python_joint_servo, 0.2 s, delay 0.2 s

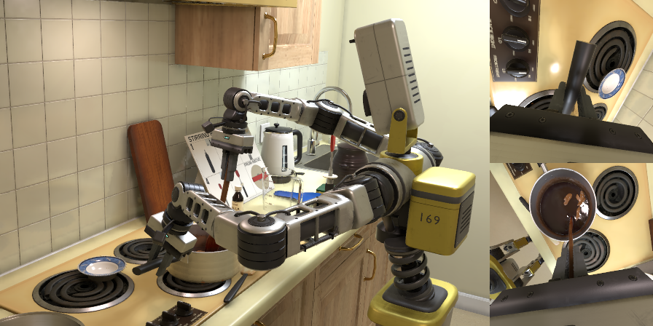R joints 109 -8 -87 54 -74 95 -19, 475 104 249, 4 11 -99, 99 -12 3, 9. L joints 67 80 -68 109 -108 71 123, 466 401 93, 42 4 -91, 91 3 42, 23. Torso joints 466. Base. Camera -375 1341 673, 52 -81 -25, -83 -55 4
right.servo_j([1.904, -0.137, -1.520, 0.949, -1.295, 1.650, -0.335])
right.gripper.move(0.009)
left.servo_j([1.168, 1.399, -1.181, 1.908, -1.887, 1.233, 2.150])
left.gripper.move(0.023)
torso.move(0.466)
base.move(0.000, 0.000, 0.000)

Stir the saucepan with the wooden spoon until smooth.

right.servo_j([1.917, -0.347, -1.537, 0.787, -1.392, 1.535, -0.528])
right.gripper.move(0.000)
left.servo_j([1.169, 1.394, -1.181, 1.901, -1.887, 1.234, 2.148])
left.gripper.move(0.017)
